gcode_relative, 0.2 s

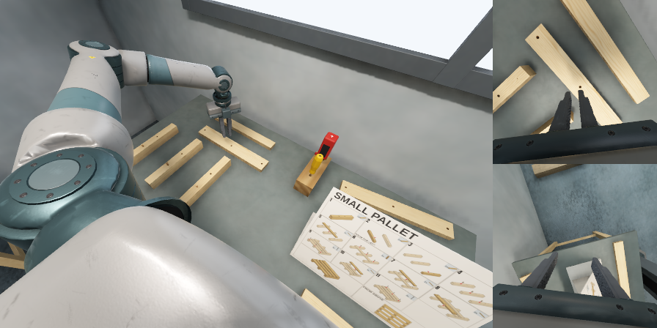R 423 -542 279, 0 0 -100, -91 40 0, 76. L 555 495 107, 0 0 -100, 85 -52 0, 16. Base. Head 37 54. Camera 112 44 729, 47 36 -81, 61 -80 0

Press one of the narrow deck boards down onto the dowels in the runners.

T2 G91 G1 X34.5 Y-18.4 Z0.5 A0.1 B-0.1 C7.8 S16.3
